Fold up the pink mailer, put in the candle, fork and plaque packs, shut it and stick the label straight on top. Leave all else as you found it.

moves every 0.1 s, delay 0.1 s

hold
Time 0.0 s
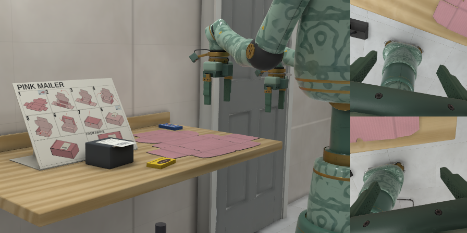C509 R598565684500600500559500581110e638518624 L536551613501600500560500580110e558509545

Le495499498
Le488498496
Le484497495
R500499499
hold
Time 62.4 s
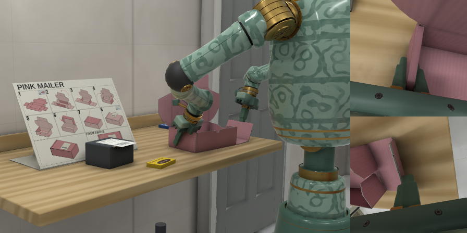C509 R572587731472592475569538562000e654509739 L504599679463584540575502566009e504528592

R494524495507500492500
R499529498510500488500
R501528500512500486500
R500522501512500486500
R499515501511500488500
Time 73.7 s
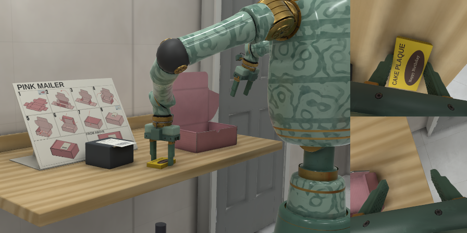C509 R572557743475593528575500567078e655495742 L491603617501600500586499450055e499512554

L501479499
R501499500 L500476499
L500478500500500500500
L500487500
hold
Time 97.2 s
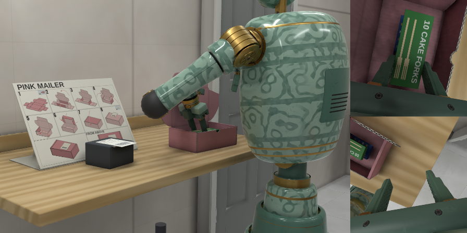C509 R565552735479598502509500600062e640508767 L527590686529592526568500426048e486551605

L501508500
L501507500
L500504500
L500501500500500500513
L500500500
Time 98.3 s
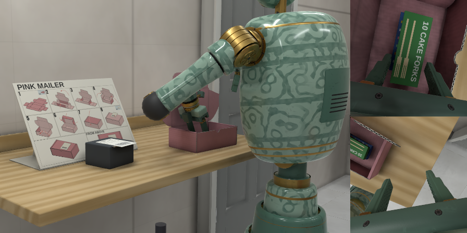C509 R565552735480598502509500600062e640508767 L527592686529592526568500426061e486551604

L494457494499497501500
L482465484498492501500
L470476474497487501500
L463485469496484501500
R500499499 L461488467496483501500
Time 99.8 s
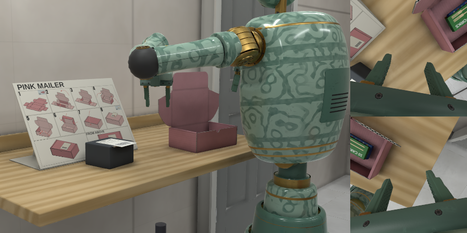C509 R565551735480598502509500600062e640508767 L486557655503597523600499491061e478517572

L502488511498495501500
hold
hold
hold
hold
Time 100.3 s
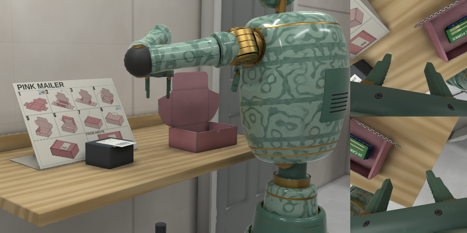C509 R565551735479598502509500600062e640508767 L486552660500598520600500501061e475516580

hold
R500500501 L500500500
R499500502 L499500502 B498501500
R498499504 L498500504 B495502499
R497499504 L498499504501499500500 B494502498
R496499506 L497499505 B493502498
R494500508 L495500507 B491503498
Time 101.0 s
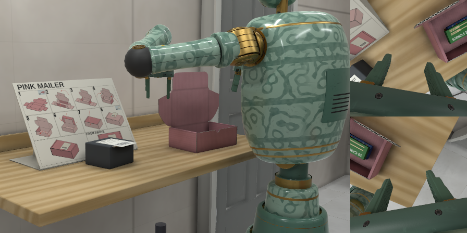C509 R565551735480598502509500600062e641508765 L486552661500598521600500501061e475517580

R494500509 L495500508 B489504498
R493499509500499500500 L495499508 B488505498
R493499511 L494499509500499500500e498504510 B487505497
R492500513 L493500510e499506512 B487505497
R492500513 L494500511 B486505497
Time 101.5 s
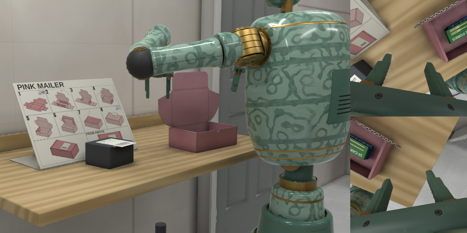C509 R565551735480598502509500600062e643509759 L486552661500598521600500501061e477518580

R491500513500499501500 L493499512 B485505497
R491499513 L493499511500499500500 B484505497
R491499513 L493499512 B484506497
R491500513501499500500 L493500512 B485506496
R491500513 L493500511501499501500 B486505497
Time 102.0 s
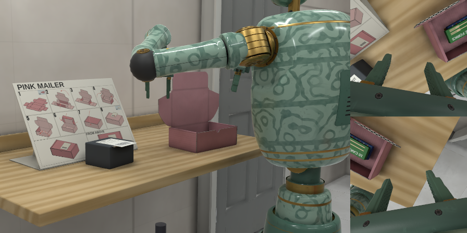C509 R565552735479598501509501600062e645510751 L486552661500598520600499501061e479519580

R492500514 L493499511 B485505497
R493499512 L494499511500499500500 B486505497
R493499510 L494499509 B487505497
R492500511500499500500 L494500509 B488505497
R494500510 L495500508 B489504498
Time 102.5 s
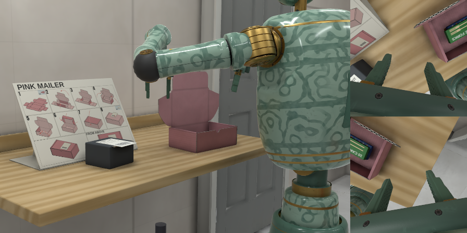C509 R565552735480598502510500600062e647510744 L486552661500598520600499501061e482520580

R495499508 L496499507 B491503498
R496499506 L497499505 B493503498
R496500506 L497499505 B494502499
R497500503 L498500503500499500500 B495501499
R499499501 L500499502
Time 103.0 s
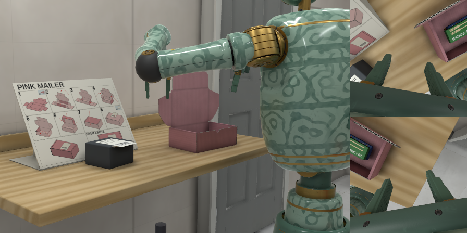C509 R564552735480598502509500600062e647511739 L486552660500598520600499500061e483520580

R500499501 B499501500
hold
L499500499
hold
hold
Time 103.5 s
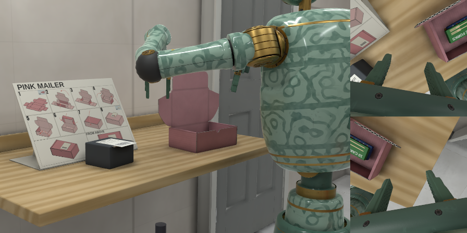C509 R564551735480598502509500600062e647511738 L486552660500598520600500501061e484520580

hold
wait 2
R500500500 L500500500
R500501500e500498498 Le502498499
Re501495497 Le504496498
Re502493496 L501500499e505494498
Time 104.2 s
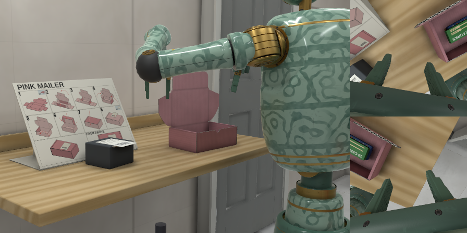C509 R564552735480598502510500600062e647510738 L486552660500598520600500501061e484520580

Re502493495 Le506493497
Re502492495 Le507492497
R501500499e502491495 Le507491498
Re502491495 Le507491498
Re501490495 Le506491498
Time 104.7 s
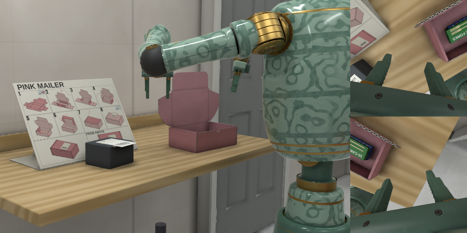C509 R564552735480598502509500600062e648506735 L486553660500598520600499501061e487516579

Re501491495 L500499500e506492498
Re501493496 Le505493498
R500498500e501494497 Le504494499
Re501496498 L501499499
hold
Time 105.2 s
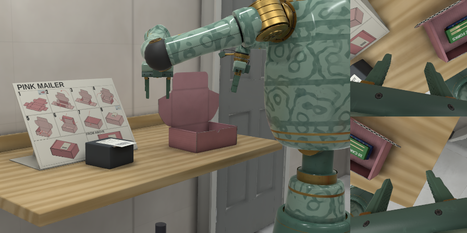C509 R564552735480598502509500600062e648502733 L486553660500598520600499501061e490511578

R501499500
hold
L500499500
hold
R500499499
R491498499500499500500 L502498509500501500500
R479497498500498500500 L504496521500502500500
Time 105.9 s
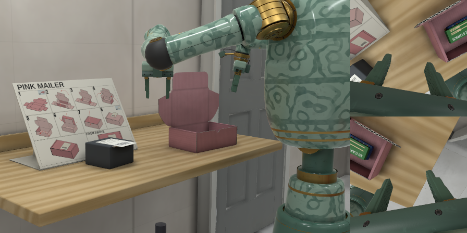C509 R564551735480598502510500600062e648501733 L486552660500598520600500501061e490511578

R466497497500497500500 L505496533500503500500
R458498496500496500500 L507498540500503501500
R464507494 L509508534501502501500
R476518491501498501500 L511518524
R485524490501499501500 L511523514
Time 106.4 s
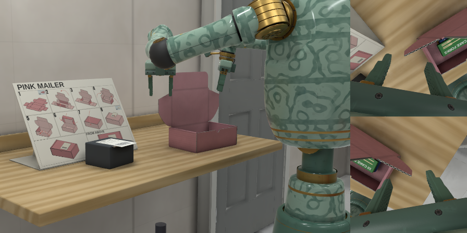C509 R548552733480598500504501600062e631502729 L489553677501598520600500496061e493511594

R491522492 L509522509
R495514495 L505514504
R499505497500500501463 L502505501500500500464
R503500495 L505500497
R506499491500500500472 L509499493500501500460
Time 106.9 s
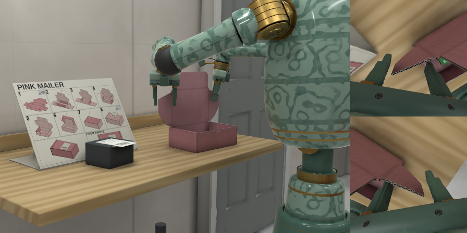C509 R543561730479598501504500600045e627507727 L492562681501598520600500496057e497516598

R506500487 L513499492
R505500485500501500491 L514500494500499500491
R502500486500506500500 L514500497500493500500
R501499490500514500500 L510500498500486500500
R498499491500518500495 L509499500500482500493
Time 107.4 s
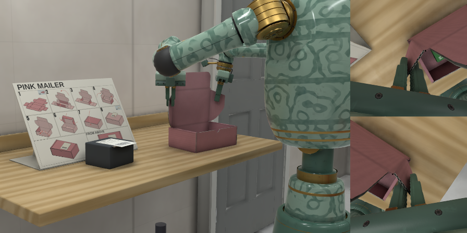C509 R545561724480598502507500600008e629507727 L498562678500598520600500500007e496517595

R498499492500520500500 L508499501500480500500
R500499495500521501500 L505500500501480500500
R499500495501520502500 L505500500502480501500
R499500494501520502500 L506501500502480501500
R499500494501520502500 L506501500502480501500
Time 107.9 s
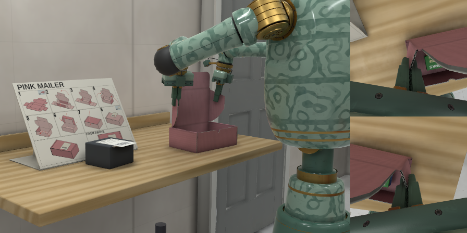C509 R544561720480598510541499591002e627505727 L502562679492598520594501534002e496516597

R498500493501520502500 L507501501503480501500
R498501493502519503500 L507501501504481501500
R499501492503518504500 L508502501505482502500
R499502491503517505500 L508502500506483503500
R500503491504514506500 L509503499506486504500e505509499
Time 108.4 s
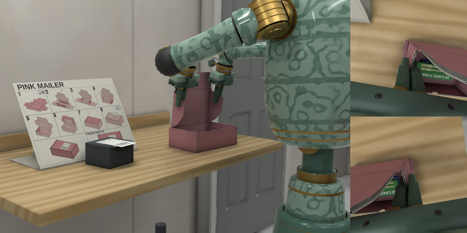C509 R544562716480596521571500570002e624505726 L506562680481596522576500565002e497517598

R501503491505511507500 L508503499507489504500
R500502493503506505500 L507502499505494503500
L504501500
hold
R499500498 L502500501500501500500
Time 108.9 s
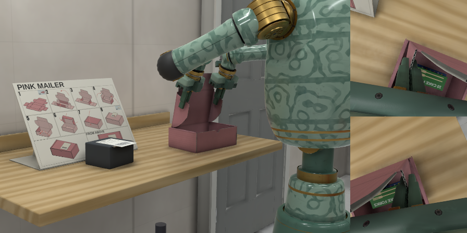C509 R544563714476592530582503557002e624506725 L508564679472592526563497578002e498520597

hold
R500499500500500500500 L503499503
R501498502501501500500 L503498506500502501500
R503501499505500503500 L505501503504502505500
R506505494511500508500 L508506496510502509500
R507509489513499511500 L511509491513502512500
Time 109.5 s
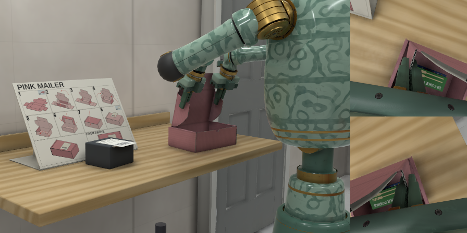C509 R545563714472589535583504556002e625506726 L509564680468590531563497577002e499521597

R507510489514499511500 L511510490513501512500
R507512490514499511500 L509511492513501512500
R507513491514499511500 L509512493513502513500
R507513491515498511500 L508513493513503513500
R507514492515497510500 L507513493512503514500e506512486
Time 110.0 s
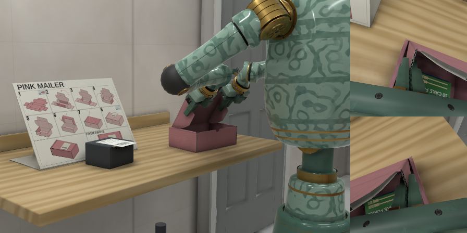C509 R549569710454570555581508558002e630516724 L513570675450570551566493575002e502530587

R506515493515496509500 L506514493511503514500
R506516494516497509500e501519490 L505515494511504514500
R505516495515497508500 L504515495511503514500
R505516496515497508500 L503515495510503513500
R504512497510498505500 L503510497506502509500
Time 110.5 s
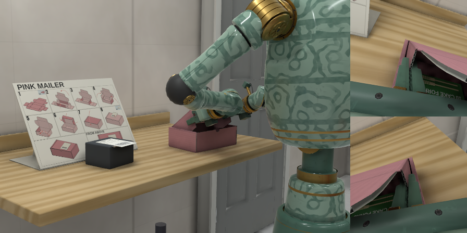C509 R552576708440542568576505564002e632526719 L515578672438542566571495570002e506536580

hold
hold
R500500500500500500500
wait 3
R500500500500500500500
hold
hold
L501501500
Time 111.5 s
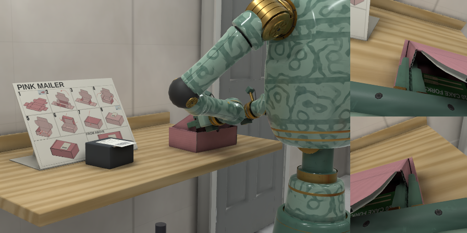C509 R553578707438535570576504565002e632530717 L515579671436535568572496569002e508539579

hold
R500500500500500500528 L501501500499501500528
hold
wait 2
R505498495499500498500 L504498495499500499500
R513497485498499495500 L513494485496501498500
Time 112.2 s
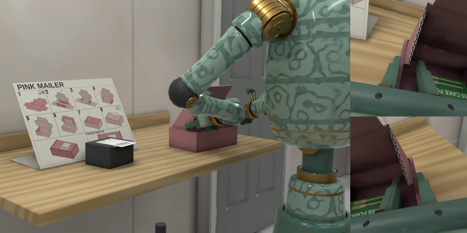C509 R552578707438535570576504565030e632530717 L516580671437536569573497569030e507539579

R521495480498497493500e511502502 L515492475493502496500
R525491482498495490500e513495507 L506490469490504494500
R523491493500493488500e513486513 L490492471489507491500
R519492507503490487500 L473495477490509489500
R516493518505489487500 L465498487490510488500e469446473
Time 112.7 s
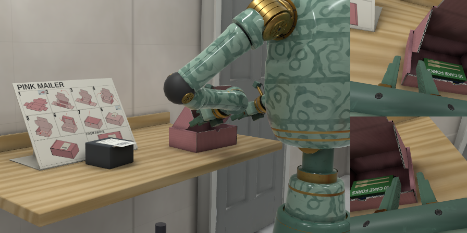C509 R563575700439547564570495571030e638528720 L519576659445551567577498564030e502533569

R515493522506489487500 L467499499490511487500
R513493521506489487500 L472500510491511486470
R510493518505488487500 L476501518491511486500
R507493515505488487500 L479501522491511487500
R504492512505489487500 L481501524490511487500
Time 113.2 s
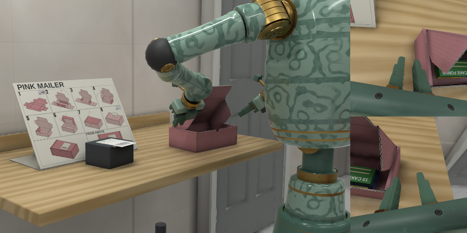C509 R570571710438555556550472582030e645510730 L503576660473572564586488549000e491510562

R501492509505489488540e508481505 L483501524490511487500
R498492507505489488540e509488503 L484501524491510487500
R497492506505489488540e505487503 L486501526491510488500
R496491505505489488540 L489501529491510488500e503497540
R495491504506488487500 L494502532491511487500e509514541
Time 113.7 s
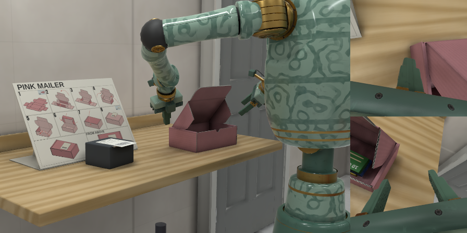C509 R570567715441564549523455586079e649499733 L493578673504585553590474535000e487497580

R494491503506488487500 L499504533491511486500
R494491504505489487500e495484501 L505506536492510487500
R496492504505490488500e497489500 L513513536493508490500
R496492504505489489500 L518518532495506493500
R495491504505489488500 L519521524497503496500
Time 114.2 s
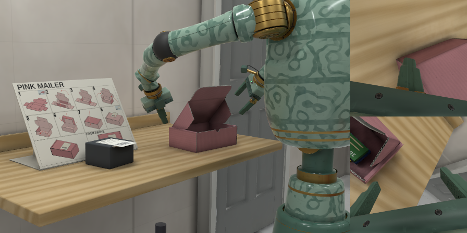C509 R567563717447572544493444583110e646490734 L494581692533587537587457523000e497507607

R495491504505489487500 L516519514
R495491503506488487500 L509512506
R495490503506488487500
R495491504505489487500e491484498
R495492504505490488500e494491499
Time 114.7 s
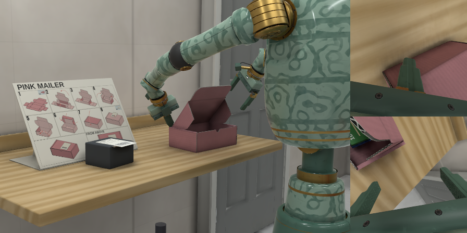C509 R564558719455579542462441571110e640479733 L500588699537587534586454522000e508513620

R496493503504491490500e494495498
R497494502503493493500e494492498
R499497501e497494499
Re500499500
hold
